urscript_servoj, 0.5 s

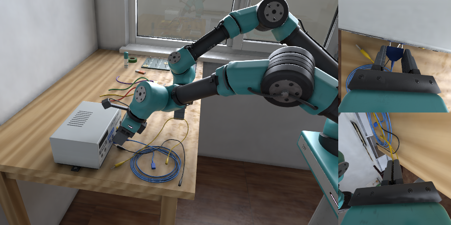R joints -3 49 80 39 56 -22, 687 -92 78, 1 78 -62, 3 -62 -78, 2. L joints -16 64 68 -54 33 53, 877 41 57, 52 1 -85, 0 -100 -1, 39. Camera 683 738 586, 4 -86 -51, -99 -9 6
servoj([-0.0567, 0.8522, 1.4026, 0.6863, 0.9697, -0.3924]) # right
rq_move(249) # right
servoj([-0.2849, 1.1180, 1.1845, -0.9432, 0.5735, 0.9289]) # left
rq_move(149) # left

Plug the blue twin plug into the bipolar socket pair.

servoj([-0.0564, 0.8530, 1.4012, 0.6862, 0.9706, -0.3921]) # right
rq_move(254) # right
servoj([-0.2829, 1.1503, 1.1107, -0.9009, 0.5880, 0.8720]) # left
rq_move(254) # left
